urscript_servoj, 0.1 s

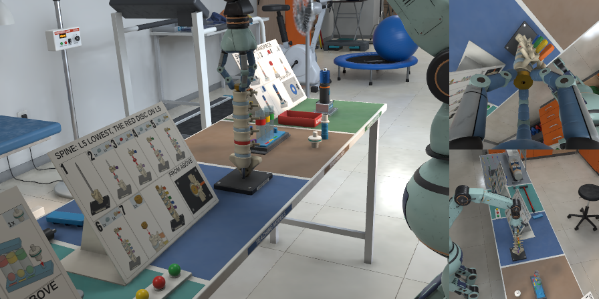R joints 7 23 85 1 64 161, 521 -59 287, 0 1 -100, -98 -20 0, 25, tips 0 -21 147, 16 10 146, -19 10 147. Torso joints 272. Base. Camera -124 1202 590, 46 -83 -32, -88 -47 -5
servoj([0.1151, 0.4020, 1.4917, 0.0235, 1.1133, 2.8129])
rq_move(210)
set_thumb([0.000, -0.021, 0.147])
set_index([0.016, 0.010, 0.146])
set_middle([-0.019, 0.010, 0.147])
set_torso([0.272])
set_base([0.000, 0.000, 0.0000])

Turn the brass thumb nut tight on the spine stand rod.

servoj([0.1128, 0.3991, 1.4935, 0.0213, 1.1167, 2.9137])
rq_move(236)
set_thumb([0.000, -0.005, 0.140])
set_index([-0.002, 0.001, 0.136])
set_middle([-0.001, -0.003, 0.136])
set_base([0.000, 0.000, 0.0001])
